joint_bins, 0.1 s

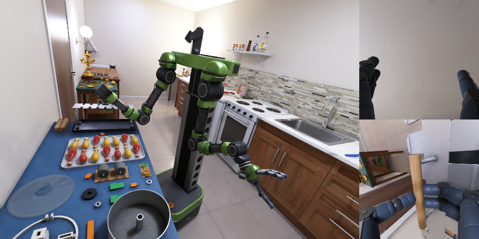R joints 5 23 112 87 109 47, 462 -439 216, -22 -59 -78, 28 73 -63, 7, tips 0 -12 128, 12 12 129, -12 12 129. L joints 78 -8 131 1 -69 -1, 192 731 190, 22 97 8, 2 8 -100, 126, tips 0 75 145, 12 -74 147, -12 -74 147. Torso joints 523. Base. Camera 864 795 652, -65 -66 -39, -75 65 15

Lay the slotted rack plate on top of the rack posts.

128 127 127 129 128 130 0 128 128 128 128 128 128 128 128 128 128 128 128 128 128 128 255 128 128 128 128 128 128 128 128 128 128 128 128 128
